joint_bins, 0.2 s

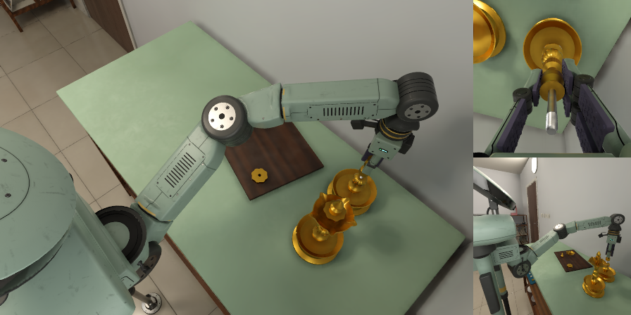R joints -12 117 91 58 66 103 -159, 798 -214 190, 0 0 -100, 94 34 0, 23. Torso joints 618. Base. Camera 278 -312 901, 34 40 -85, 75 -66 -1

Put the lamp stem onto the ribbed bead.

128 127 129 129 129 127 128 1 128 128 128 128
